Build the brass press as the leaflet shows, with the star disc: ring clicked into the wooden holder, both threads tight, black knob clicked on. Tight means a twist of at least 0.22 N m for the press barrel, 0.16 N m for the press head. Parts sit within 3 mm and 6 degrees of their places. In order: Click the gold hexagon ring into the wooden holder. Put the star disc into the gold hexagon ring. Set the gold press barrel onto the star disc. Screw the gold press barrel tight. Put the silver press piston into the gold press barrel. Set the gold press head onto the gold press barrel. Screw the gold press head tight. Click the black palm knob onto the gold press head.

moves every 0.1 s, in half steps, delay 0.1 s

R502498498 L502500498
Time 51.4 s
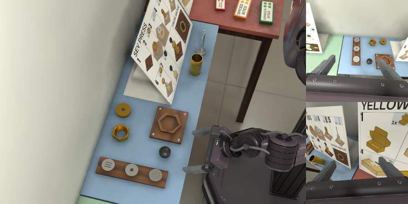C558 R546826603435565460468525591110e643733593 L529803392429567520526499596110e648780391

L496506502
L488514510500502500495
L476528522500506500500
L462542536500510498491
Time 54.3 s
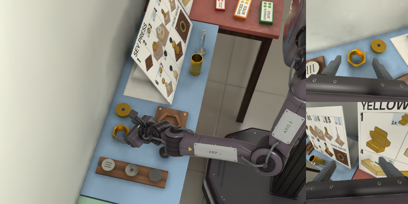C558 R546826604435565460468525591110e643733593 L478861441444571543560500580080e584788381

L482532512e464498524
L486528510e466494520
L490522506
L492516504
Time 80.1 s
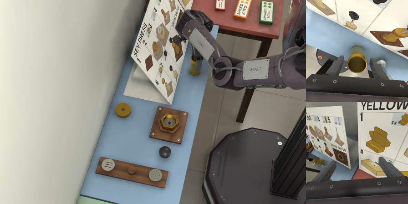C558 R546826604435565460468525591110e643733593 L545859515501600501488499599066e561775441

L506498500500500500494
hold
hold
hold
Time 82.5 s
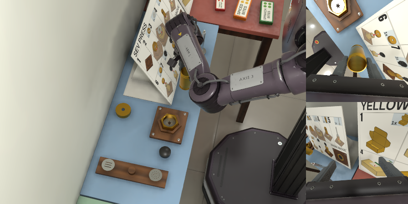C558 R546826604435565460468525591110e643732593 L533845487501600501434500575047e542764414

L458496396500448500500e480450420
L458498400500448500500e484446426
L462498406500450498500e496460434
L470496426500462498500e506482450
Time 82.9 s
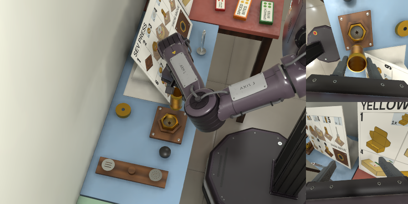C558 R546826604435565460468525591110e643733593 L523845465500600501410500543047e537753395

L482496450500474500500e508494468
L492498472498486502500
hold
L500496498500500500500
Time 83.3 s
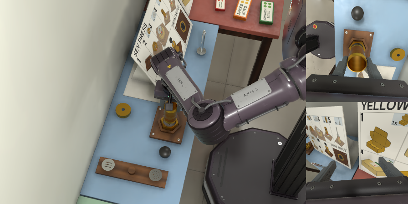C558 R546826603435565460468525591110e643733593 L519845453500600501403500522047e539750386

hold
hold
L502506498
L502518500
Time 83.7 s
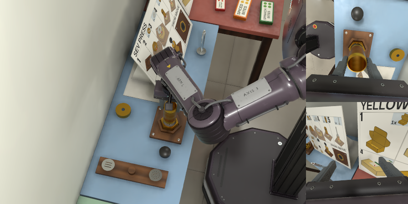C558 R546826604435565460468525591110e643733593 L518845453500600500403500522047e539750386

L504522500
L502520500
L502518498502500500500
L502516498
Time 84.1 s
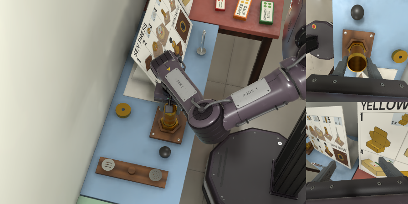C558 R546826604435565460468525591110e643733593 L518850453501600500403500522047e539752388

L502510498
hold
hold
hold
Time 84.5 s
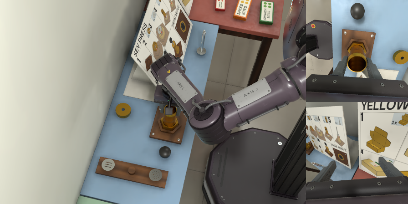C558 R546825604435565460468525591110e643733593 L519852453501600501403500522047e540753388

L500502498
L500500496500506500500
L500500496500542502500
L500500498500580502500
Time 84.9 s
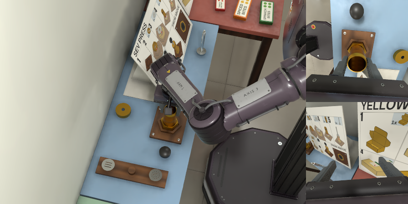C558 R546826604435565460468525591110e643733593 L519852453501600501404500528047e540753388

L500500498500598502500
L500500498502600502500e484472512
L500500498502600502500
L500500498502600502500
